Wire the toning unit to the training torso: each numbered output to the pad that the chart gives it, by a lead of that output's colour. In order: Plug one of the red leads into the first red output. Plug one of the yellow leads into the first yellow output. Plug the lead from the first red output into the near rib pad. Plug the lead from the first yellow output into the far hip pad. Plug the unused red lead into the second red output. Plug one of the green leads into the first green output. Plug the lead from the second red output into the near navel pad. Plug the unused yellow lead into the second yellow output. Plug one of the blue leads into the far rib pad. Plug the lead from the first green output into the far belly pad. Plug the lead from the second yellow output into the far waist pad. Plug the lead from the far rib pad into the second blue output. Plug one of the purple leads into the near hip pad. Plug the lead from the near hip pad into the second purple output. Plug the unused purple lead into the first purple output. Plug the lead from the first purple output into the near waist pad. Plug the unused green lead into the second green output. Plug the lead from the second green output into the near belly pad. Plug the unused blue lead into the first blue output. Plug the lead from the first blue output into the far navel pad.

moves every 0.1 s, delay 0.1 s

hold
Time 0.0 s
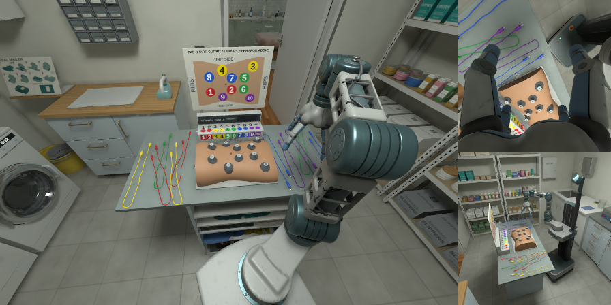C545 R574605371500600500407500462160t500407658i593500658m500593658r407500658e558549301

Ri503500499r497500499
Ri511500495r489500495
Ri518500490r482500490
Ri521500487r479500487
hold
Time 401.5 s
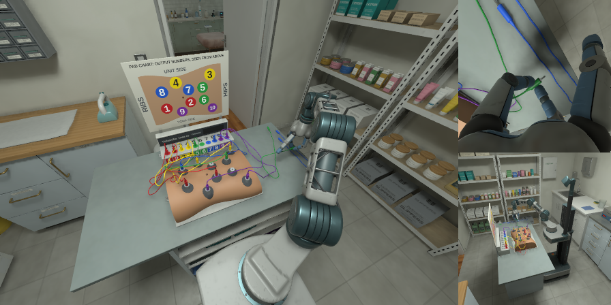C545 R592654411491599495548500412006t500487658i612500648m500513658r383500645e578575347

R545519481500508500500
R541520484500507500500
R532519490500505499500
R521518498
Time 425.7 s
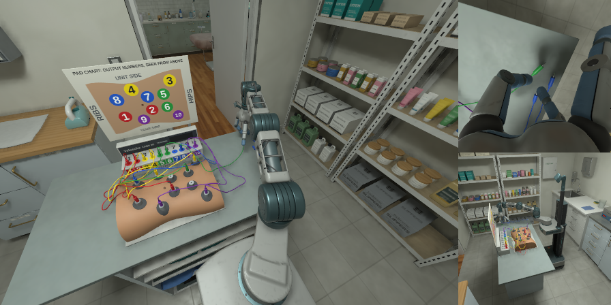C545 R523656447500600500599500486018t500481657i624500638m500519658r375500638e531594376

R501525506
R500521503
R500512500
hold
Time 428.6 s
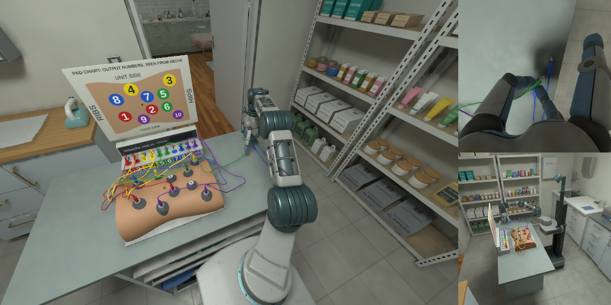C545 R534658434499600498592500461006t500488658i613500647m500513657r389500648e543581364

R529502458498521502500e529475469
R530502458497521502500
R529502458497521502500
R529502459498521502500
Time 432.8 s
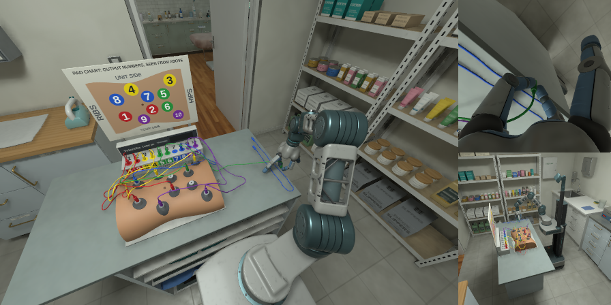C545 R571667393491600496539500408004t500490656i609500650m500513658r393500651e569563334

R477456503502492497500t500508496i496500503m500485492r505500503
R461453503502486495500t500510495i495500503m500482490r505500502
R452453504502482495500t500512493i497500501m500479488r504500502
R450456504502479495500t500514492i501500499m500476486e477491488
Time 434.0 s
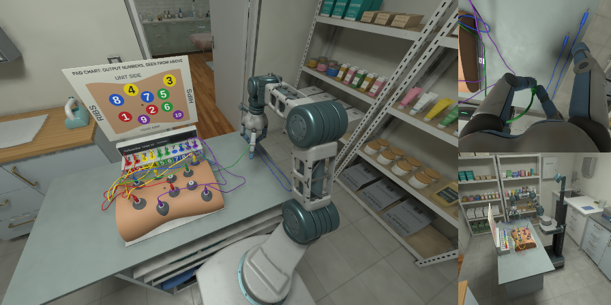C545 R523626397500600501600500500004t500490656i597500656m500513658r403500656e545555329

R463489495500462500500
R464492490500462501500
R465493486500462501500e491502499
R466493486500462500500
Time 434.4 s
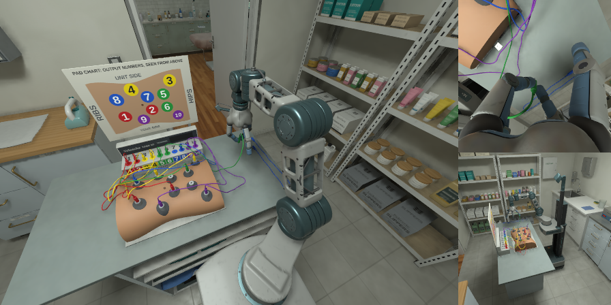C545 R507621394500600500584500554004t500490656i597500656m500513658r403500656e540555329

R466494485500462500500
R465494485500463500500
R467495482499463500500
R469497478499462499500
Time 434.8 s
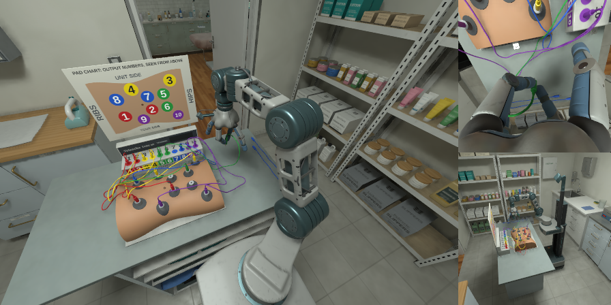C545 R492619387500600500542500591004t500490656i597500656m500513658r403500656e534555329

R472499473499462498500
R473501468499462498500
R475501466499462497500
R475501466500462497500
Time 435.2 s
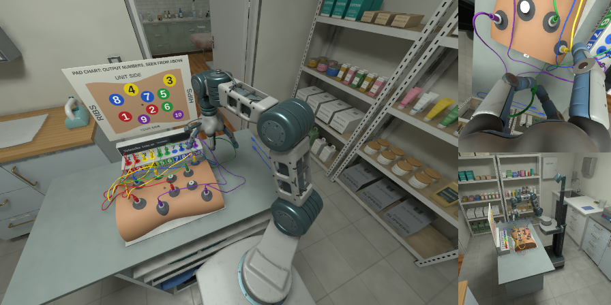C545 R480618375502600499486501599004t500490656i597500656m500513658r403500656e529553324

R474501466500462497500
R475501466501462497500
R475501467501462497500
R476501467501463497500
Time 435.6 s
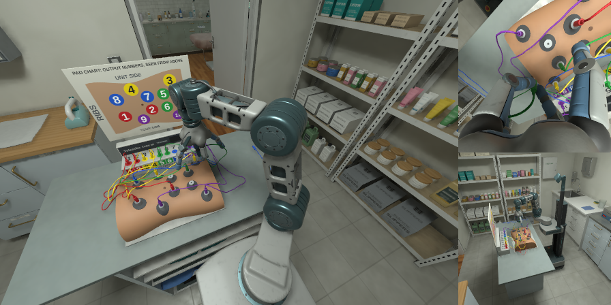C545 R469619360506600503435502576004t500490656i597500656m500513658r403500656e524551319

R478503470501467497500
R482506475502472498500
R489514485501483499500
R495522494500493499500
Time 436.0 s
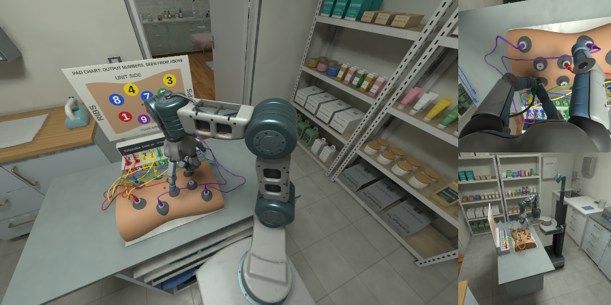C545 R461621349507599509408503540004t500490656i597500656m500513658r403500656e521550317

R499525499500498500500
R500523499
R501514499
hold
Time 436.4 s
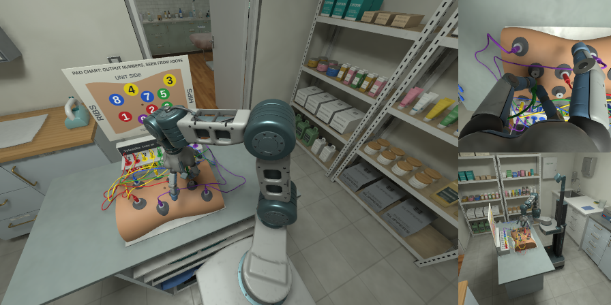C545 R460631348507599509407504536004t500490656i597500656m500513658r403500656e521551318

Rt500516491m500473483
Rt500510494i499500500m500482489r501500500
Rt500508496m500485492
hold
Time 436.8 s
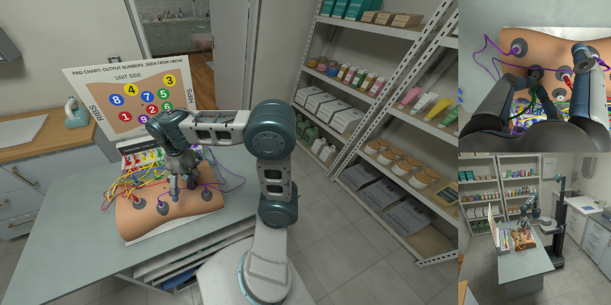C545 R460631348507599509407503537005t500489657i596500656m500513658r404500656e521551318

R500502501499500502500i501500500
R502505502499500505500r499500500
R503506501499500506500
R501504500499500504500t500510495m500484491
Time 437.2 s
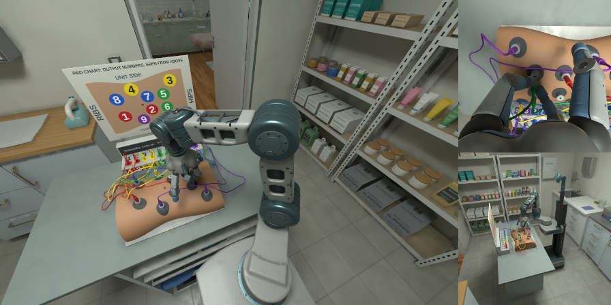C545 R460633348501600508407498537005t500489657i597500656m500513658r403500656e524551317

R500504500t500509496m500485492
R499504500
Rt500509495
hold
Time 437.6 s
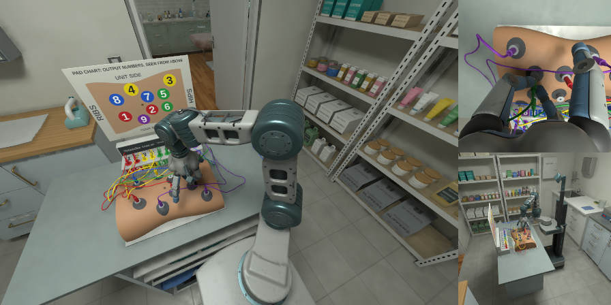C545 R460634348500600507407498537005t500489657i597500656m500513658r403500656e525551317

hold
hold
R501503500t500510495m500483491
R501505500t500511494m500482490
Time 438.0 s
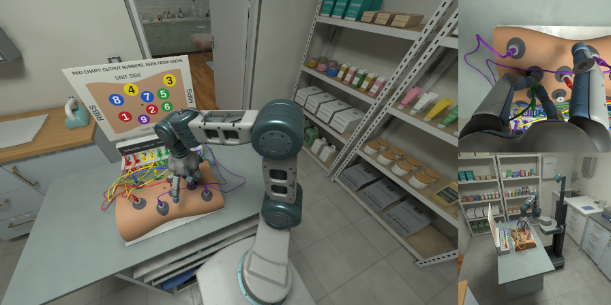C545 R460635348500600507407498537005t500489657i597500656m500513658r403500656e525551317

R501506501
R501507501t500513493m500478487
R501507501t500516491m500475484
R501507500t500518489m500472481
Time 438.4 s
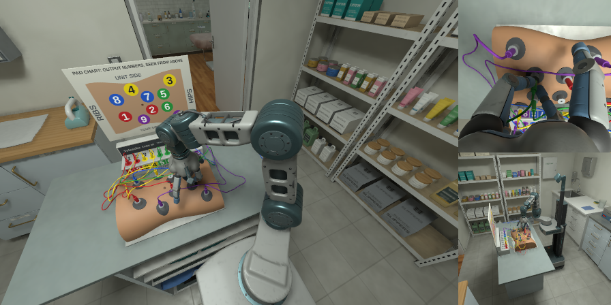C545 R460636349500600508407497537004t500489657i597500656m500513657r403500656e524551318

R500509501t500520488m500469479
R500510501t500522486m500466475
R501510501t500523485m500465474
R501510502
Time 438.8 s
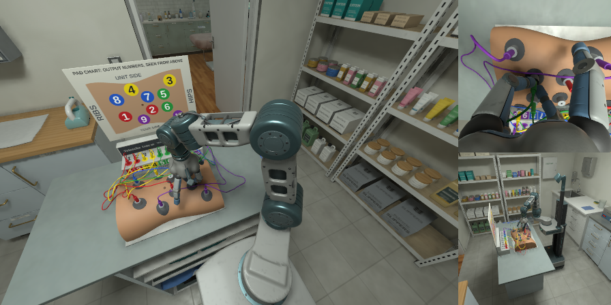C545 R460638348500600508407497536003t500490656i597500656m500512657r403500656e524551318

R501510502
hold
R501506502
R501502502
R501499502
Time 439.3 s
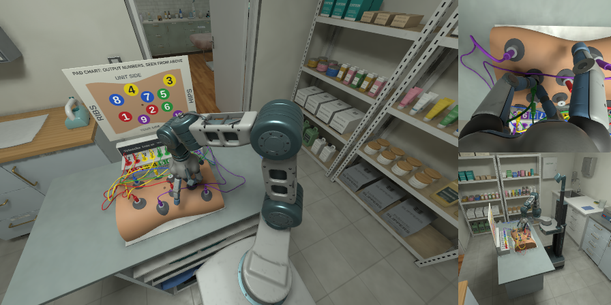C545 R461638348500600508407497536003t500490656i597500656m500512657r403500656e524551318

R501498502
R500498502
R500498502
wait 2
R500500500500500500500
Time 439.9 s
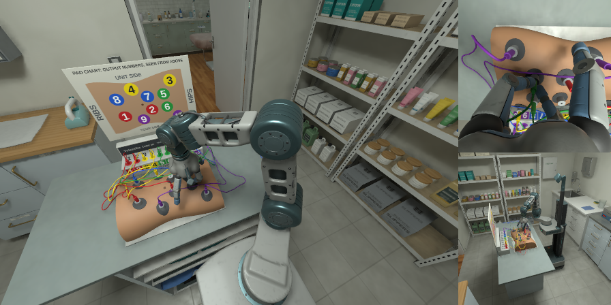C545 R461637348500600507407498536004t500490656i597500656m500513657r403500656e524551318

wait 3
Rt500521487i501500499m500467476r499500499
Rt500512493i510500494m500479486r490500494
Rt500498499i520500487m500497497r478500487
Rt500492501i519500488m500506500r481500488
Rt500491501i515500490m500507500r486500490
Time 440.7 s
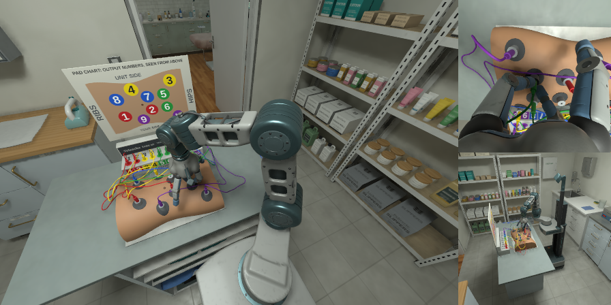C545 R461637348500600507407498536007t500487656i610500648m500514657r388500648e524551318

Ri509500493m500507501r490500492
Rt500498501i506500494m500503501
hold
R500493500t500501500m500499500
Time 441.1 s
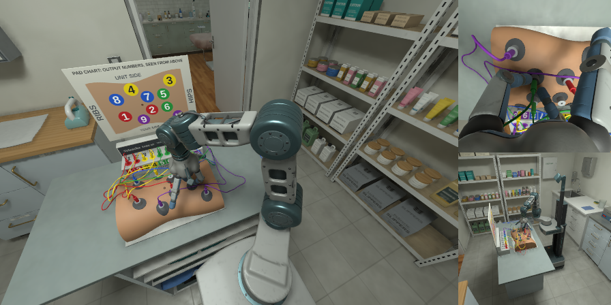C545 R461637348500600507407498536021t500480658i623500639m500520658r377500639e524551318

R500475501498500500500
R502460504496502501500
R508455509495507501500
R518461518495515500500
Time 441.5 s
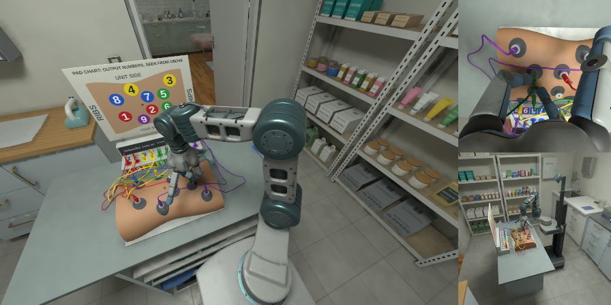C545 R461625349499600504408498539019t500481658i624500638m500519658r376500638e527550318

R532479531497527500500
R543495542499536500500
R548501545500540500500
R548504545500540499500
